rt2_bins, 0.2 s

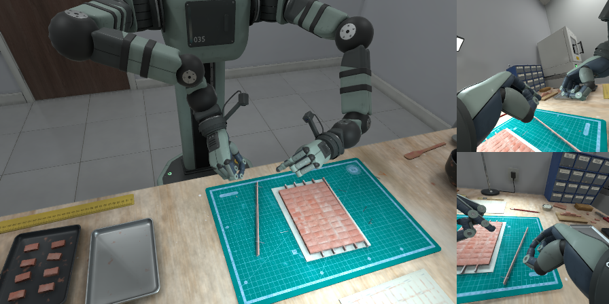R 552 -30 82, 32 57 -76, 87 -49 -1, 0, tips 15 33 87, 16 44 88, 5 36 61, -8 34 54. L 583 44 112, -1 -87 -49, -68 36 -64, 0, tips 18 -38 68, 14 -40 105, 5 -37 63, -9 -34 56. Camera 965 -196 544, -71 22 -66, 28 96 2

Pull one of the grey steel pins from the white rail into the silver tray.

0 124 149 118 105 139 140 238 128 128 127 128 128 128 129 128 128 128 128 127 134 118 109 143 120 117 255 128 128 128 128 128 128 128 128 128 128 128 128
